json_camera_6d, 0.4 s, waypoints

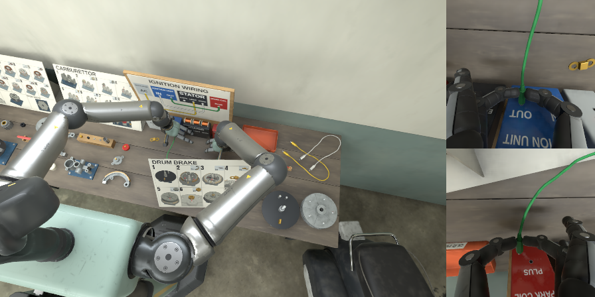R -7 5 1235, -4 22 97, -99 -14 -1, 7, tips 0 -15 128, 23 77 145, 0 10 131, -23 77 146. L -241 -72 1265, 9 25 96, -97 -20 15, 6, tips 0 15 128, 23 -89 140, 0 -9 130, -23 -77 145. Base. Camera 1208, 0 -38 -93
{"right": {"position": [-0.007, 0.005, 1.235], "rotation": [-0.136, 0.964, -0.227, -0.990, -0.142, -0.010], "gripper": 0.007, "thumb": [0.000, -0.015, 0.128], "index": [0.023, 0.077, 0.145], "middle": [0.000, 0.010, 0.131], "ring": [-0.023, 0.077, 0.146]}, "left": {"position": [-0.241, -0.072, 1.265], "rotation": [-0.233, 0.947, -0.221, -0.968, -0.204, 0.146], "gripper": 0.006, "thumb": [0.000, 0.015, 0.128], "index": [0.023, -0.089, 0.140], "middle": [0.000, -0.009, 0.130], "ring": [-0.023, -0.077, 0.145]}, "base": [0.000, 0.000, 0.000]}

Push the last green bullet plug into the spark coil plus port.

{"right": {"position": [-0.007, 0.004, 1.235], "rotation": [-0.136, 0.964, -0.228, -0.990, -0.142, -0.010], "gripper": 0.000, "thumb": [0.000, -0.010, 0.125], "index": [0.023, 0.077, 0.145], "middle": [0.000, 0.004, 0.128], "ring": [-0.023, 0.077, 0.146]}, "left": {"position": [-0.240, -0.075, 1.265], "rotation": [-0.232, 0.948, -0.217, -0.968, -0.203, 0.146], "gripper": 0.000, "thumb": [0.000, 0.003, 0.121], "index": [0.023, -0.088, 0.141], "middle": [0.000, 0.010, 0.118], "ring": [-0.023, -0.077, 0.145]}, "base": [0.000, 0.000, 0.000]}
